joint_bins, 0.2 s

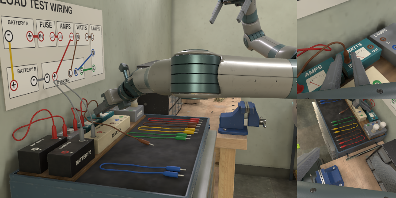R joints 117 66 -46 108 -49 105 -171, 391 -315 428, 33 56 -76, 86 -51 0, 128. L joints 97 37 -104 97 -135 35 61, 830 102 82, 76 -40 -51, -47 -88 0, 21. Torso joints 678. Base. Camera 362 1097 344, 26 -94 -20, -96 -27 -1

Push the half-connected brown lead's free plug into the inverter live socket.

128 128 128 128 128 128 128 255 138 132 126 137 142 139 126 43 128 128 128 128
